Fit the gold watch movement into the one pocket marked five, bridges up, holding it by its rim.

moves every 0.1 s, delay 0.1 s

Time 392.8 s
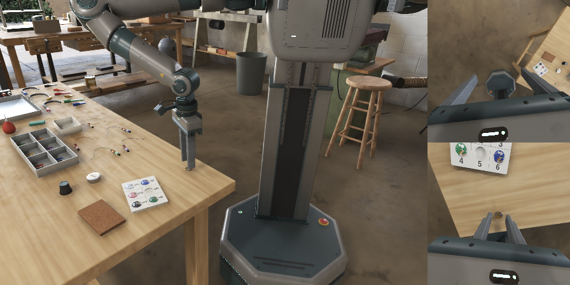C528 R481628453500600500455500589040e415515480 L541507354500600500401500517128e619460381

R502501501
R502503501e500504500
R502504500e501507501
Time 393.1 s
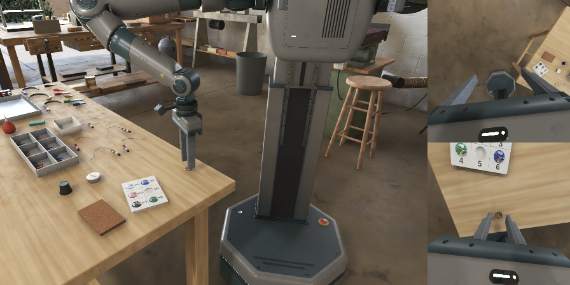C528 R481628453500600500455500589040e415515479 L541507354500600500401500517128e619460381

R501505500e500507503
R501505500e500506502
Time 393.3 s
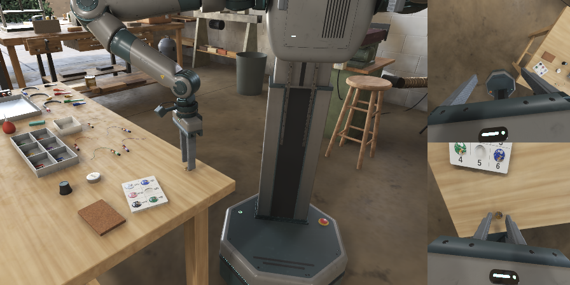C528 R481629453500600501455500589040e415516480 L541507354500600500401500517128e619460381

R501505501e501507502
R501505501e501507502
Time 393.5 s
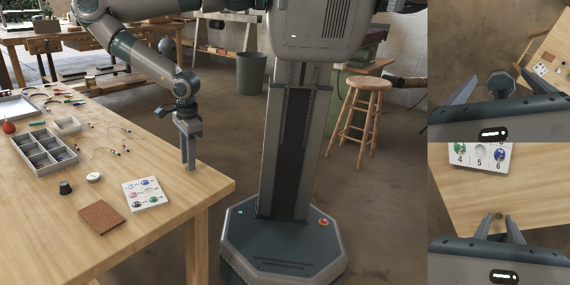C528 R481631453500600501455500589040e415518480 L541507354500600500401500517128e619460381

R501504500e501506501
R500504501e501504500
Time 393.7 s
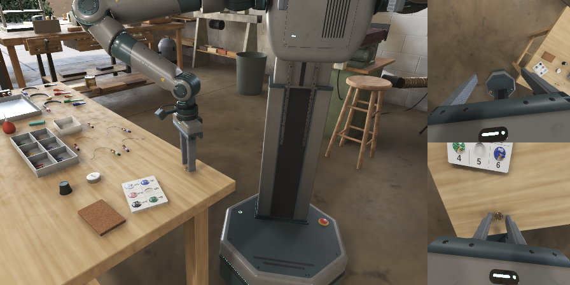C528 R481632453500600501455500589040e415519481 L541507354500600500401500517128e619460381

R501503501e501504500
R501503501e501503499
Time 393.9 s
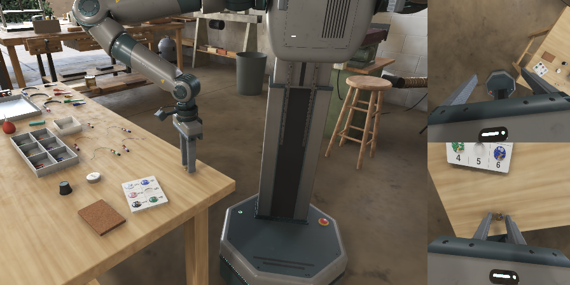C528 R481632453500600501455500589040e415519481 L541507354500600500401500517128e619460381

R501503501
R501502500
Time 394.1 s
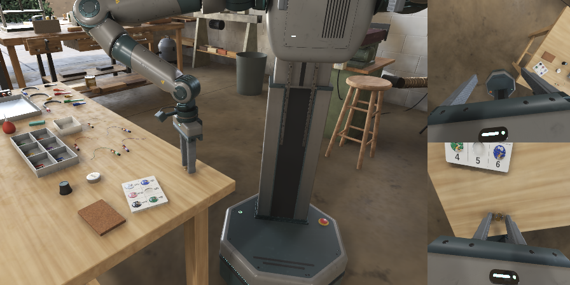C528 R481633453500600500455500589040e415520481 L541507354500600500401500517128e619460381

R501502501
R501499501
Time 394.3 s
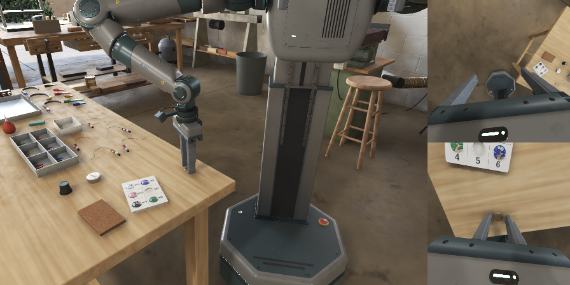C528 R481633452500600500455500589039e415520481 L541507354500600500401500517128e619460381

hold
hold
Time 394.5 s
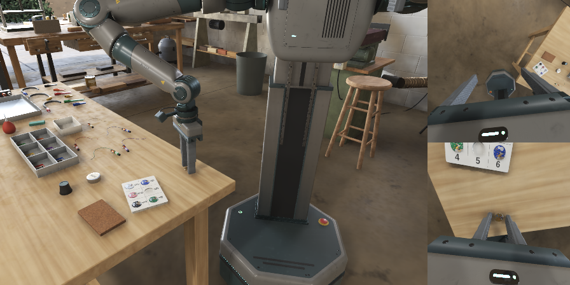C528 R481633453500600500455500589040e415520481 L541507354500600500401500517128e619460381

hold
hold
hold
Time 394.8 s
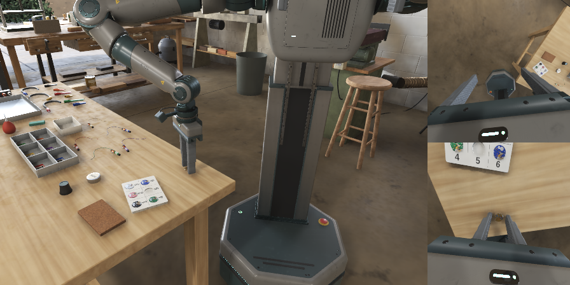C528 R481633453500600500455500589040e415520481 L541507354500600500401500517128e619460381

R501498501
R501497501
hold
